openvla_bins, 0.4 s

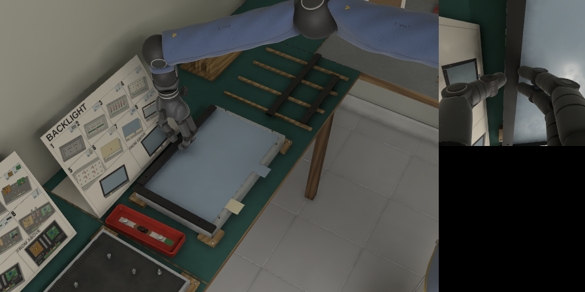R -128 -21 1696, 10 71 69, 83 32 -45, 17, tips 0 -21 176, 15 19 178, -15 19 178. Base. Camera 1304, 0 -68 -74

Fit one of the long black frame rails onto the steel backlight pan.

128 131 130 128 128 128 5 128 128 128 128 128 128 128 128 128 128 128 128
